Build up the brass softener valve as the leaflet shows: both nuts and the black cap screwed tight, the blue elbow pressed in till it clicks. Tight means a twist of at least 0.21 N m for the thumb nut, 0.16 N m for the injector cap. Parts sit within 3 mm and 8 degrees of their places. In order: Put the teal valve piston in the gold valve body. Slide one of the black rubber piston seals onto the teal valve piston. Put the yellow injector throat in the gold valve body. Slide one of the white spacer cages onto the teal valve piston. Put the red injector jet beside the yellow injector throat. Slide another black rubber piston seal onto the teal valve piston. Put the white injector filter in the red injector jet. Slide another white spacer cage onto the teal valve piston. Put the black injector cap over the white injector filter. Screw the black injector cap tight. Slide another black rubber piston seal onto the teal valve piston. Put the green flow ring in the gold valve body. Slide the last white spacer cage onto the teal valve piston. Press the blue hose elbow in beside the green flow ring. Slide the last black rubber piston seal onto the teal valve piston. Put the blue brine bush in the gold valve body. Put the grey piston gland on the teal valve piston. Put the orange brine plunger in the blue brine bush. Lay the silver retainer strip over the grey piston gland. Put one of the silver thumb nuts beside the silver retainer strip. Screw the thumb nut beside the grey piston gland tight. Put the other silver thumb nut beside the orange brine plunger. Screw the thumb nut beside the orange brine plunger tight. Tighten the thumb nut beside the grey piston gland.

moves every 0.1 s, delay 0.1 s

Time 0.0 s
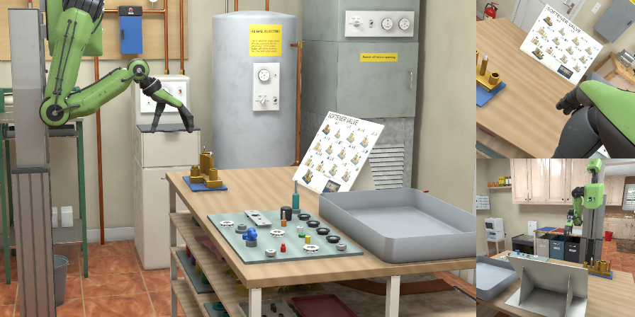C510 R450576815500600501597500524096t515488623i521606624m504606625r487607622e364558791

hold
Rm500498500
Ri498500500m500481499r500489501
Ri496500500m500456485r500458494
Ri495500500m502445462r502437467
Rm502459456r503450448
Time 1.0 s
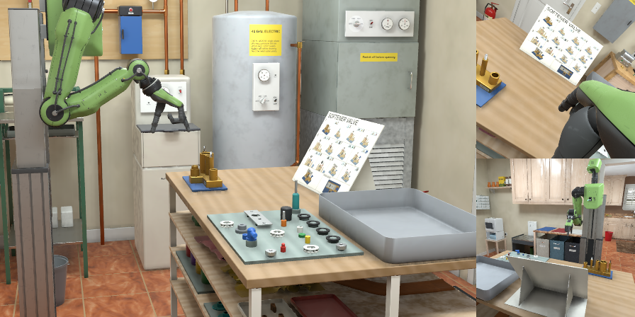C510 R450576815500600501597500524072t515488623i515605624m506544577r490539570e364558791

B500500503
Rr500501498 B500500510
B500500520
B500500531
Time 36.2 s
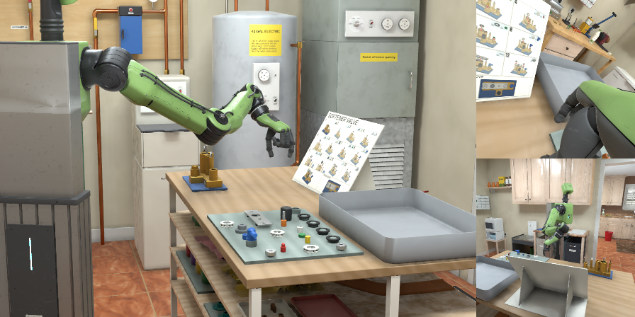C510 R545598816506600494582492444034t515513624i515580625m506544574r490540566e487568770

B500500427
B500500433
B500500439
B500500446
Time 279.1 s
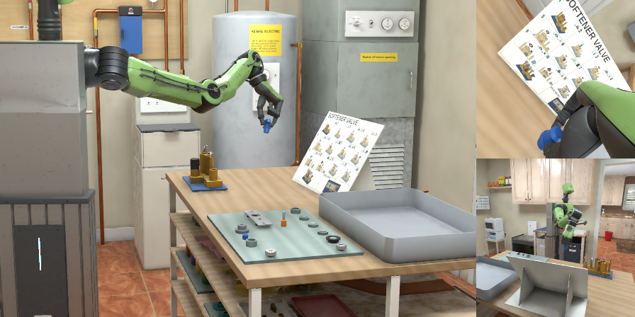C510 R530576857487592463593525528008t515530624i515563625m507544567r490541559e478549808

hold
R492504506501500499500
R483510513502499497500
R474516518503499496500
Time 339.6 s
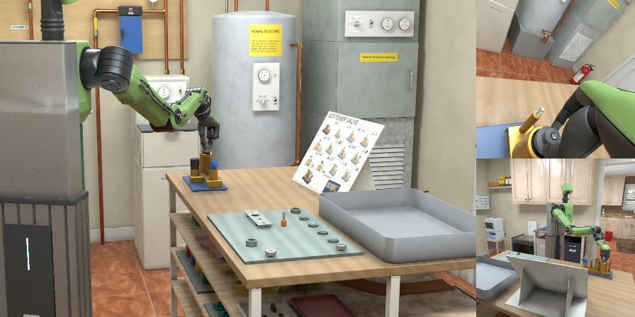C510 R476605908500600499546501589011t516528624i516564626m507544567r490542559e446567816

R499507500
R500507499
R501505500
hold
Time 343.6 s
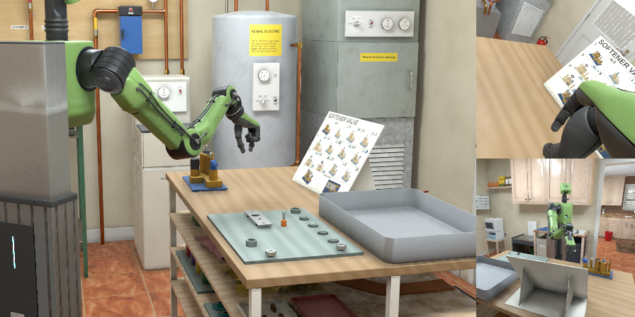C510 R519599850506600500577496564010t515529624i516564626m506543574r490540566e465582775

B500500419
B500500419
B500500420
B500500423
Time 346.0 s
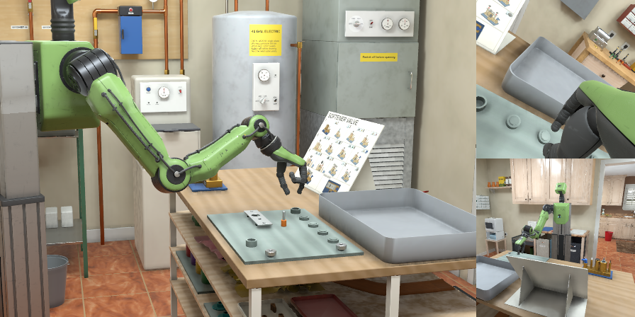C510 R543613750507600499599493511010t515529624i516564626m506543574r490540566e459593712

R484517493501501500500
R491509496
R497503498
R500501500
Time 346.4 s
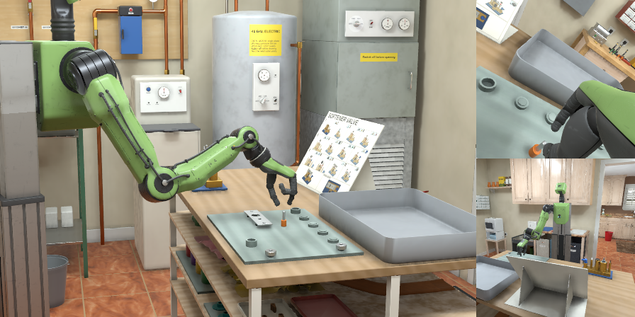C510 R537619747507600500599493510010t515529624i516564626m506543574r490540566e452598706

hold
R500501501
R501507501
R501515500500499500500
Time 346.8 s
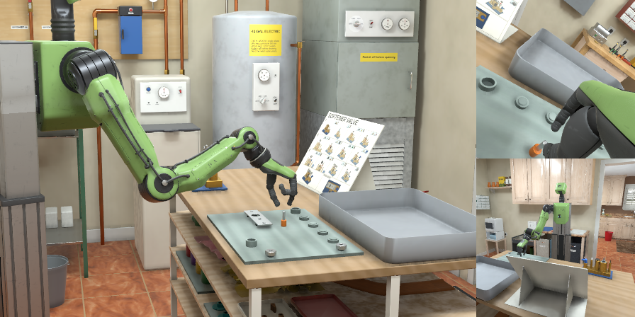C510 R538620747507600500599493510010t515529624i516564626m506543574r490540566e451598706

R501516500
R501512500500499500500
R501509500
R500507500
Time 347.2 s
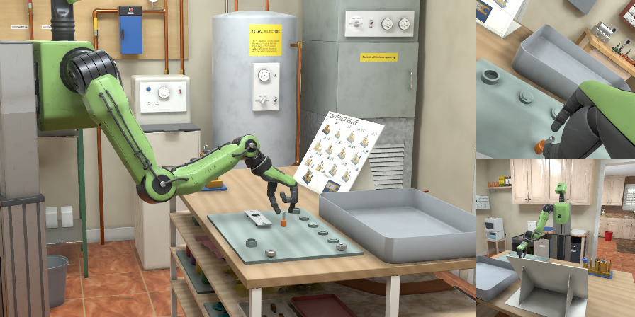C510 R538626747507600500599493511010t515529624i516564626m506543574r490540566e450598706

hold
hold
hold
R500500500
hold
R500500499
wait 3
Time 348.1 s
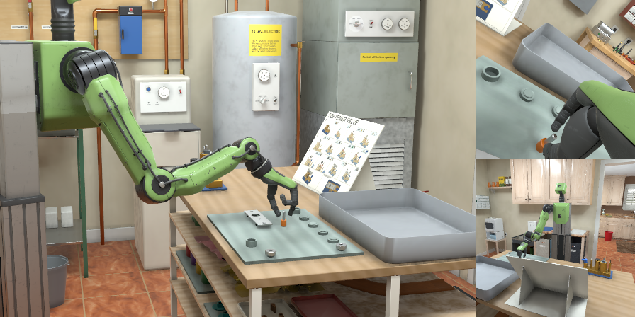C510 R538627747507600500599493511010t515529624i516564626m506543574r490540566e450599706

Rt500504501i500493500
hold
Rt500504500i501492499
Rt500506500i501492500
Rt500506500
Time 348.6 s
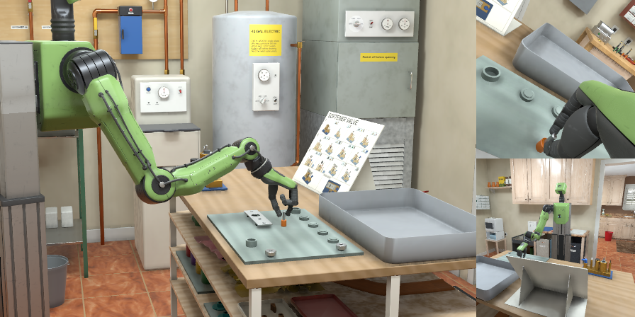C510 R538627747507600500599493511001t515534625i516556626m506543574r490540566e450599706

Ri501495500
Rt500504498i501495498m500500499
Rt500505497i501493497m500500497r500500497
Rt501506497i501494497
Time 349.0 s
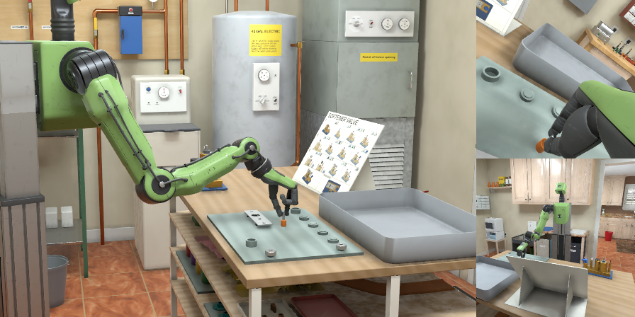C510 R538627747507600500599493511000t515534625i517553626m506543574r490540566e450599706

Ri500498499m500500497r500500497
Ri500499499m500500497r500500497
hold
Ri500499499m500500497r500501498
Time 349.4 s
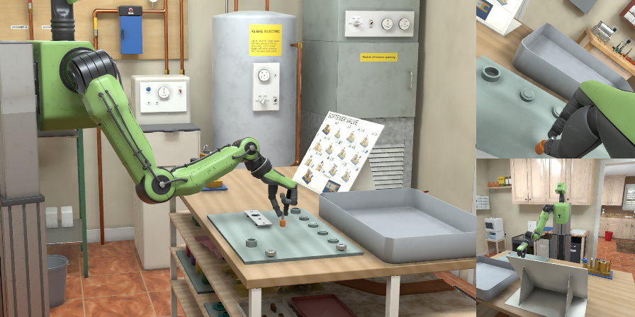C510 R538627747507600500599493511000t515533625i517551625m506543569r490540561e450599706

R500497500
R500491500
R504484504i500499499m500501499r500501499
R510480510500499501500
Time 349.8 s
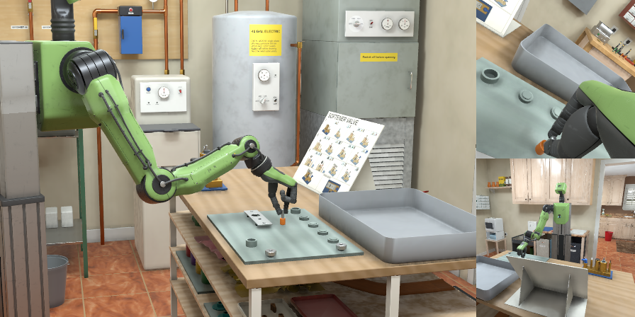C510 R539624747507600500599493511000t515533625i517551625m506544567r490541560e451598707

R516476518499498502500
R521473523499496502500
R523471526499495501500
R523470527499495501500
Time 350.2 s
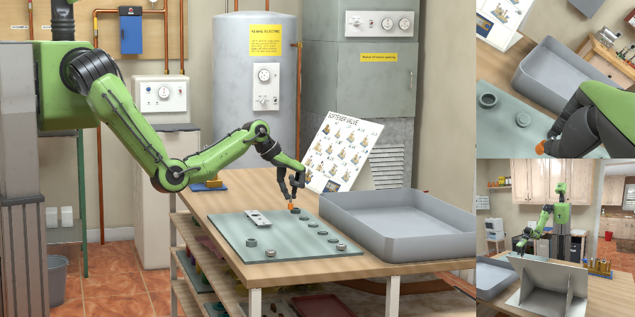C510 R547613756504600499599496516000t515533625i517551625m506544567r490542559e461591717

R522471526500495501500
R521472525500495500500
R518476522500495500500
R513480517500496499500
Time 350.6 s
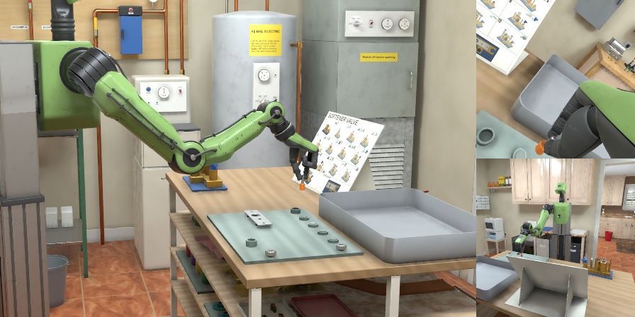C510 R556601767503600499597497524000t515533625i517551625m506544567r490542559e471580728

R508487511
R503495505500499500500
hold
R500500500
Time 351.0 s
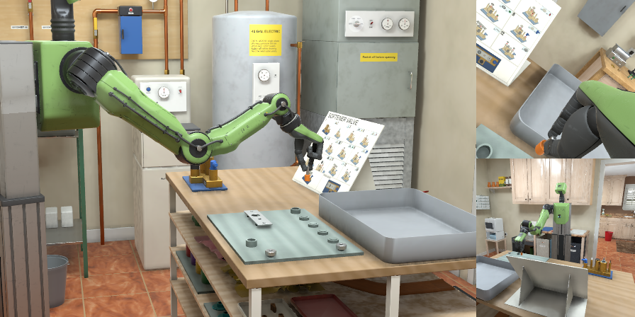C510 R558598770503600499596497526000t515533625i517551625m506544567r490542559e473577730

hold
B500500502
B500500510
B500500522
R499500501 B500500535
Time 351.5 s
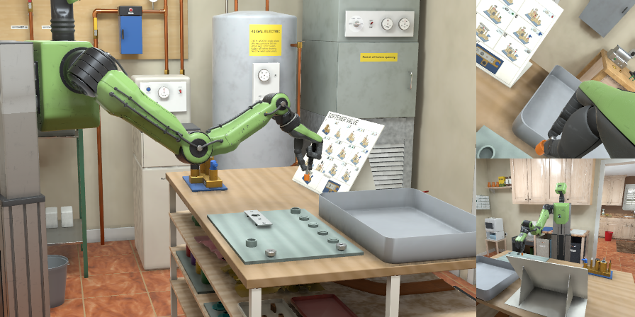C510 R557598775503600500596497529000t515533625i517551625m506544567r490542559e473577733

R499500502 B500500545
Rt502508498i500499499 B500500555
R500500501 B500500563
B500500570
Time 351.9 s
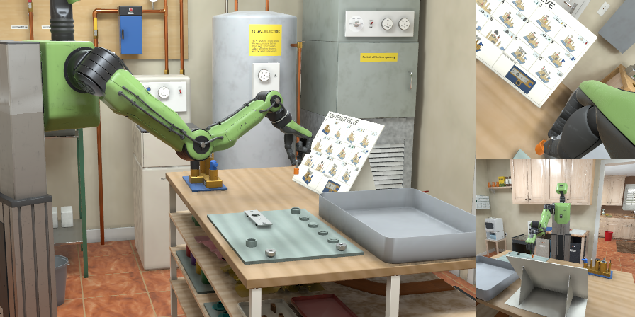C510 R549598804503600500590497543000t516533625i517551625m506544567r490542559e473577749

B500500574
R499499501500500499500 B500500577
B500500579
B500500580
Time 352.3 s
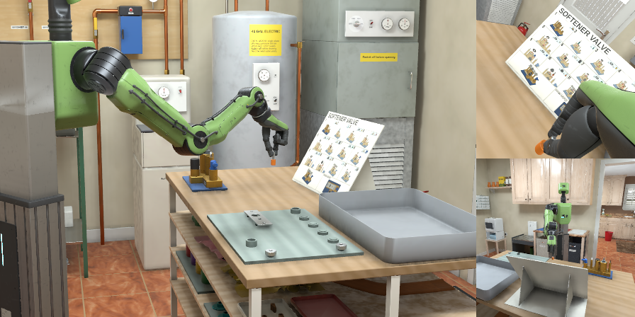C510 R533598837504600501580496561000t516533625i517551625m506544567r490542559e469577766

R500500500500500500500 B500500577
B500500573
B500500567
B500500560
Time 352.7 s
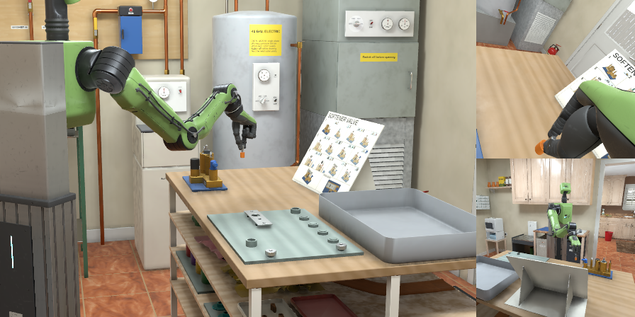C510 R503598874503600502562496578000t516533625i517551625m506544567r490542559e458577791

B500500551
B500500541
R500500499 B500500530
B500500518
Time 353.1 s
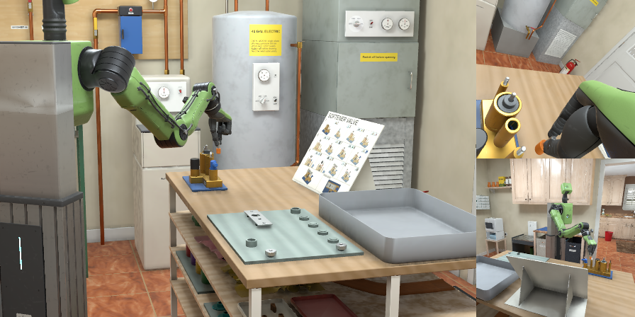C510 R485598889503600502552496586000t516533625i517551625m506544567r490542559e450577802

R501500499
R501500499
hold
hold
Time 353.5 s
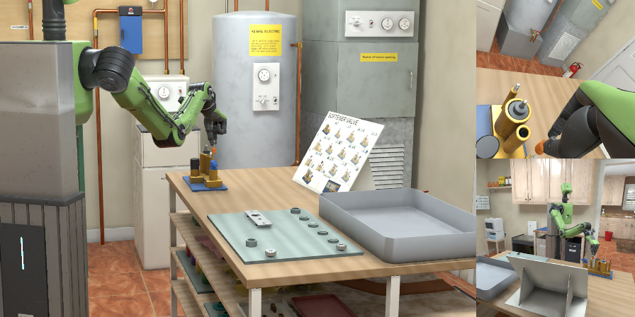C510 R483598890503600502551496586000t516533625i517551625m506544567r490542559e450577802

hold
R494501508501497500500
R489502516502494499500
R486504518502494499500
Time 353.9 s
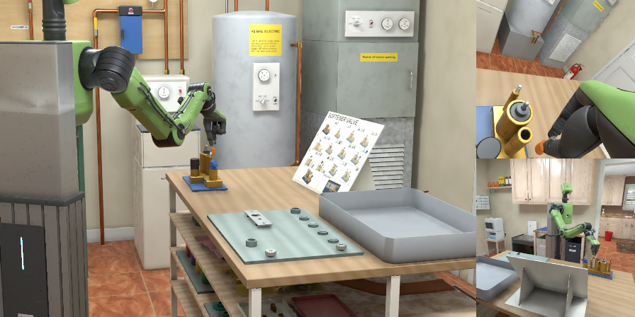C510 R481598893504600504547495588000t516533625i517551625m506544567r490542559e448576804

R487505516501494499500
R491504509
hold
R500500500501500500500
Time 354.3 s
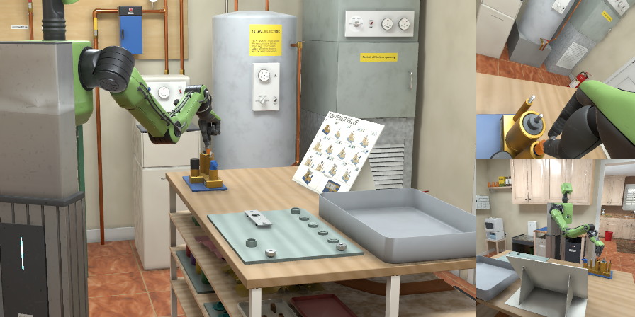C510 R478600897504600505542494590000t516533625i517551625m506544567r490542559e446575806

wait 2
R499500500
hold
R499500500
R498500500
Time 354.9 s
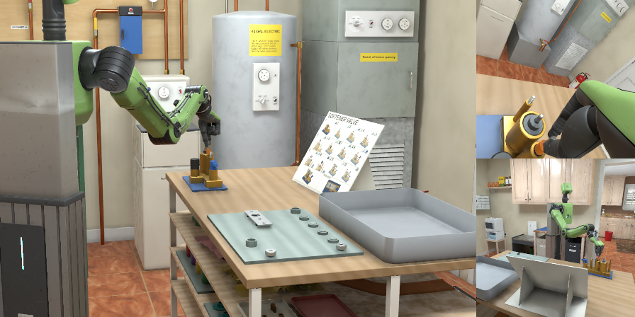C510 R478600897504600505542493590000t516533625i517551625m506544567r490542559e446575806

hold
hold
hold
R502500501
R503501501
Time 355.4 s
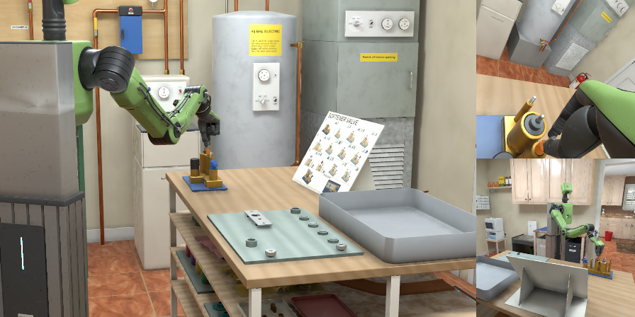C510 R477600898504600505542493590000t516533625i517551625m506544567r490542559e446575806

hold
R501500500
hold
hold
R500501500
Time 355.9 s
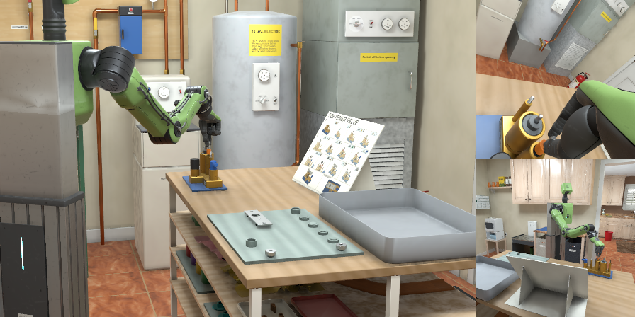C510 R478600898504600505542493590000t516533625i517551625m506544567r490542559e446575806

R500503500
R500504500
R500503500
R500503500501500500500
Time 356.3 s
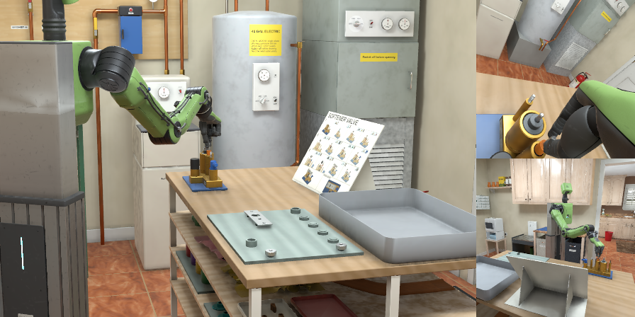C510 R478602898504600505542493590000t516533625i517551625m506544567r490542559e446575806

R500503500
hold
hold
hold
R500504500499500501500
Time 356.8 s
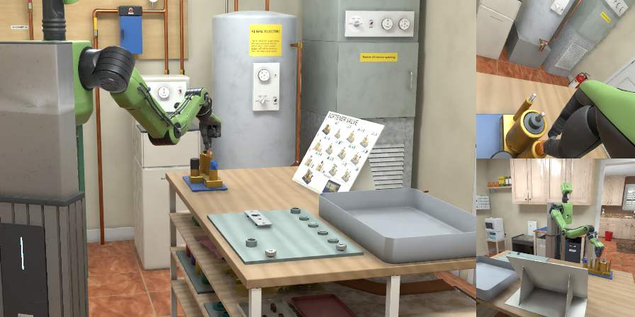C510 R478602898505600506543492590000t516533625i517551625m506544567r490542559e446576805

R500508500498501501500
R500508501
R500507501
R500504500
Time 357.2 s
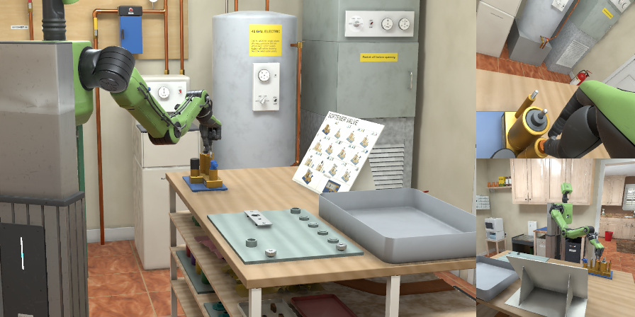C510 R478605898503600504543495590000t516533625i517551626m506544567r490542559e446576806

hold
hold
R500500500500500500500
Rt501507498i500499499
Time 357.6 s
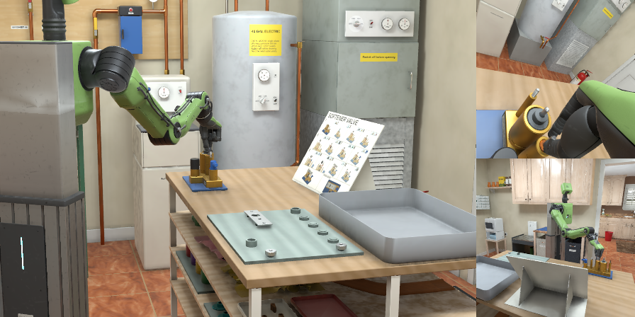C510 R478606898503600504543494590000t516533625i517551626m506544567r490542559e446576805

Rt500502499i500499500
Rt500499500i500501500
Rt500498500i500502501
Rt500497500i499504501
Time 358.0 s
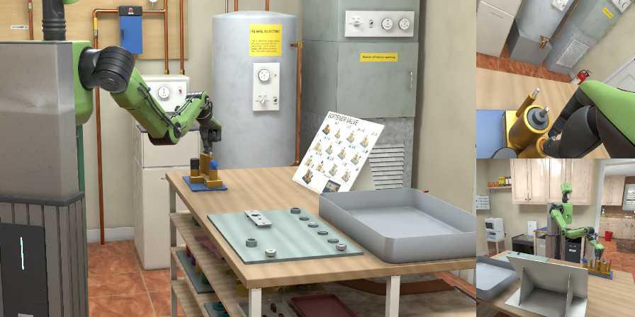C510 R478606898503600504543495590001t516532625i517552626m506544567r490542559e446576805

Rt500496500i499505501
Rt500494500i499511500m500499503r500499503
Rt500498500i499509499m500499505r500499505
Rt499502500i499507499m500500505r500499505
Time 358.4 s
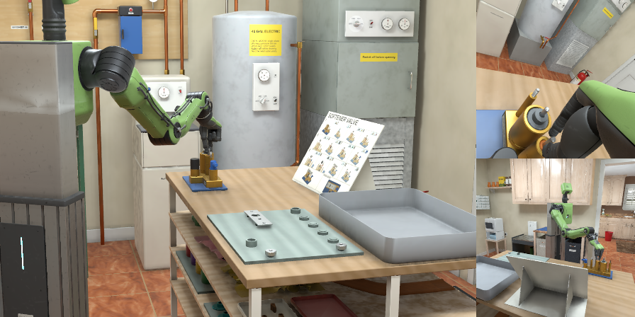C510 R478606898503600504543494590010t516526625i516559627m506544568r490541561e446576805

Rt500505500m500499503
R500499500m500500502r500499502
R500493500i500500499m500500502
R500487499t500497500i500503500
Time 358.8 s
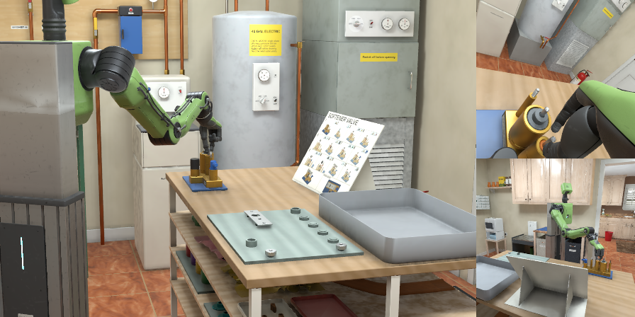C510 R478606898503600504543495590008t515530625i515563626m506543573r490540565e446576806

R500484491500502500500t500488500i500512500
R500485479500503500500t500481500i500519500
R500491465500504499500
R501498456499505499500
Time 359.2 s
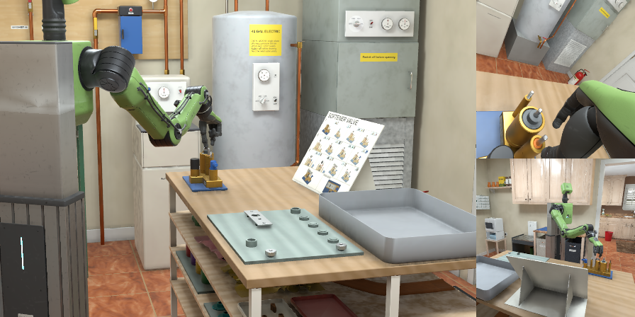C510 R478599892504600505546494589029t515517625i515578626m506544574r490540566e447581800

R499504454499505499500
R497507458499504499500
R494512468498503500500
R493514479
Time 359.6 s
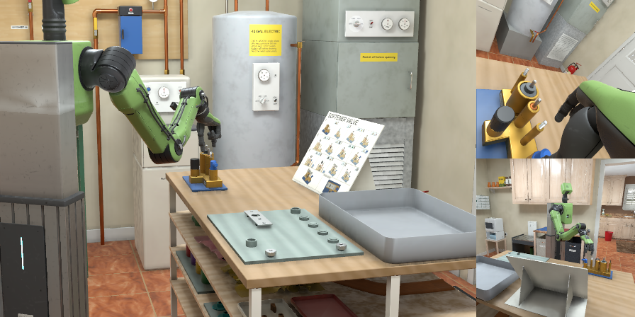C510 R478601874506600504551494585037t515511625i515582625m506544574r490540566e448591787

R495510490
hold
hold
hold
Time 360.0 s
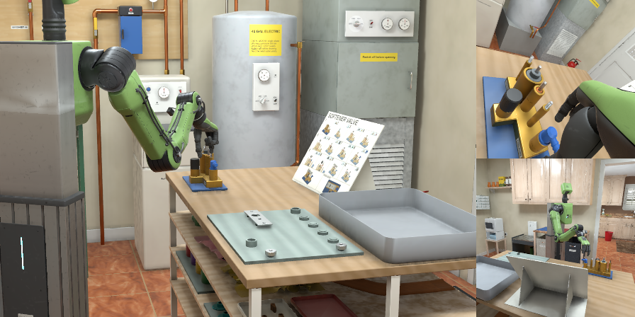C510 R476605870505600503552495585037t515511625i515582625m506544574r490540566e447593785

hold
B500500494
B500500483
B500500470
R501500499 B500500458
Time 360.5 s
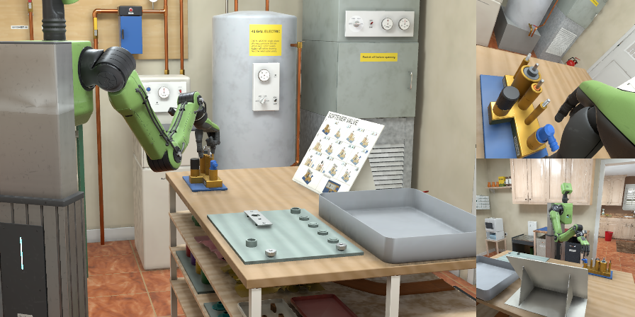C510 R480605867505600502555495584037t515511625i515582625m506544574r490540566e449593781

B500500447
R501500499 B500500438
B500500432
B500500426
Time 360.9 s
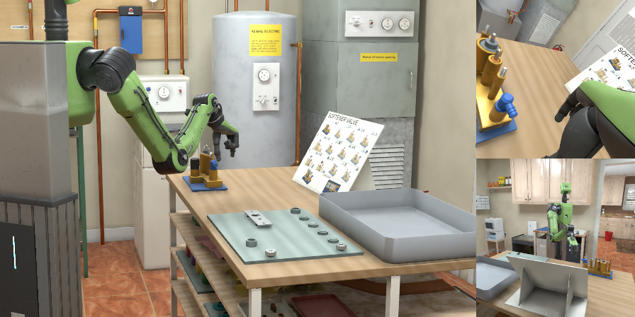C510 R500605847506600501568495573037t515511625i515582625m506544574r490540566e456593767

B500500423
B500500421
B500500423
R500500500500501500500 B500500425
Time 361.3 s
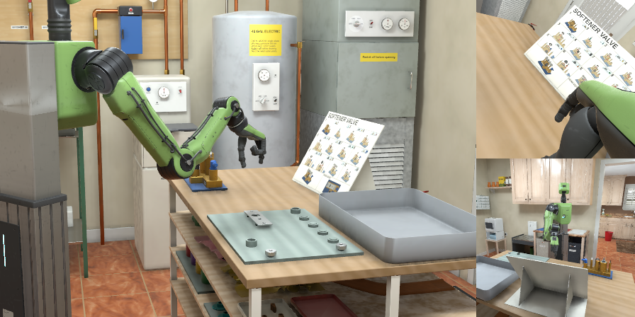C510 R521605815506600500583495556037t515511625i515582625m506544574r490540566e460593747

B500500430
R500499500500500500500 B500500437
B500500446
B500500456
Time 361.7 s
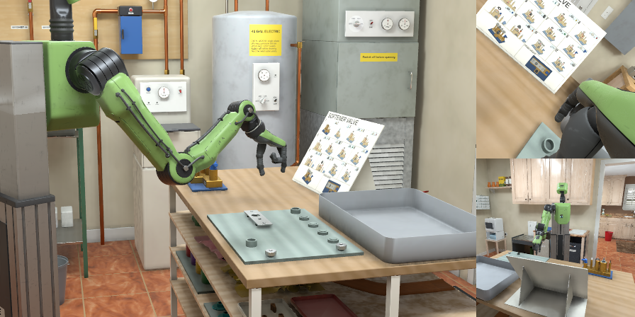C510 R533605787506600499592495540037t515511625i515582625m506544574r490540566e461593734

B500500467
R500500501 B500500480
B500500492
R500500502
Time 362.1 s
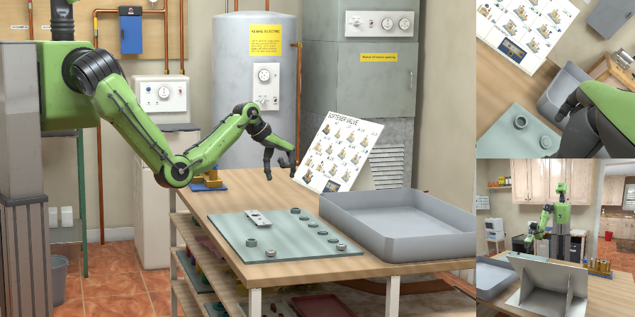C510 R537604770506600499595495530037t515511625i515582625m506544574r490540566e460593725

R500500501
hold
hold
R494508497
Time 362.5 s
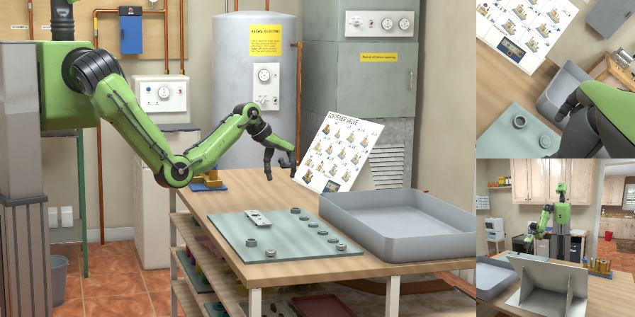C510 R537604770505600499595495530037t515511625i515582625m506544574r490540566e460592725

R486517494500501501500
R479526491500501502500
R475530489500501503500
R473533488501502503500
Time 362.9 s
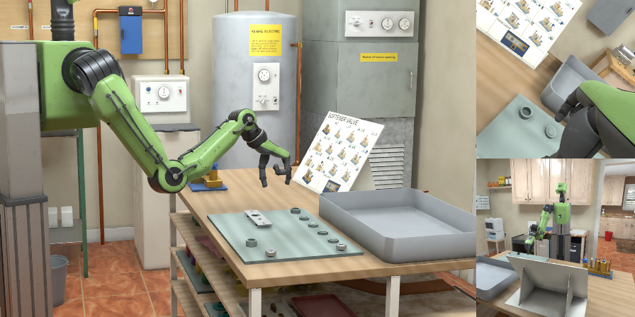C510 R531613767503600499596497529037t515511625i515582625m506544574r490540566e452598719

R474531488501502503500
R479525489
R484518492500500501500
R491510496500500501500
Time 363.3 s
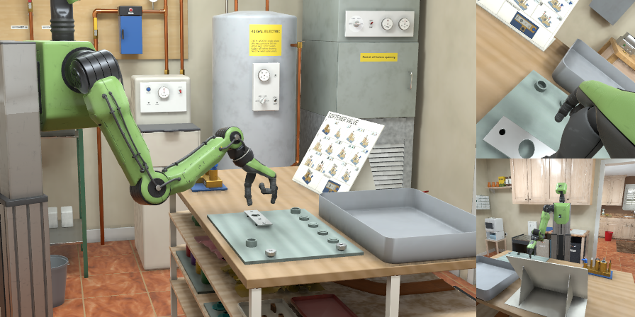C510 R521625763500600499596500527037t515511625i515582625m506544574r490540566e442603713

hold
hold
hold
hold
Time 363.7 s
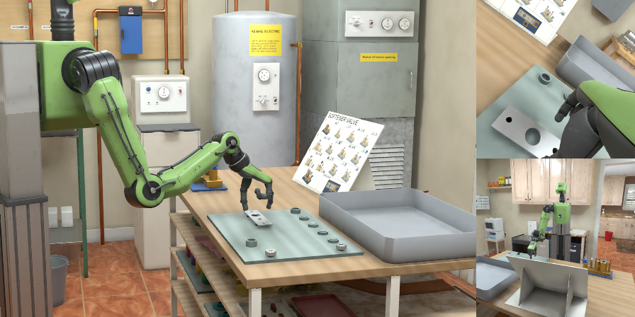C510 R519626762500600499596501527037t515511625i515582625m506544574r490540566e442603712

hold
R501500499
hold
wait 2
R500508500
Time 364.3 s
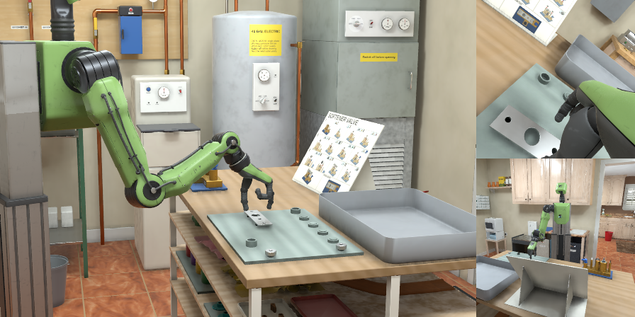C510 R519626762500600499596500527037t515511625i515582625m506544574r490540566e442603712

R500516500500499500500
R500516500
R500512500
R500509501
